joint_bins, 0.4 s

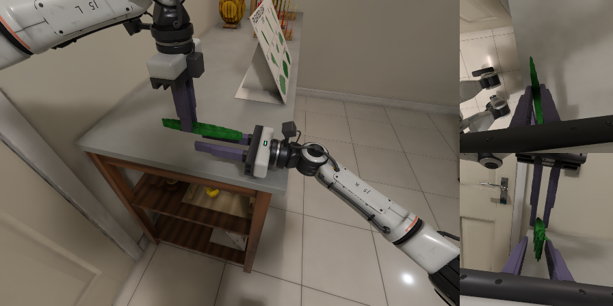R joints 46 20 -59 81 -48 37 -82, 507 142 69, 9 100 0, 100 -9 -1, 38. L joints 101 33 -86 85 -81 101 -43, 509 172 115, 0 0 -100, 100 -9 0, 17. Torso joints 236. Base. Head 10 46. Camera 150 14 406, 69 12 -72, 17 -99 0

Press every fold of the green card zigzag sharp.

135 131 126 134 126 124 139 75 128 128 128 128 128 128 128 0 128 128 128 128 128 128
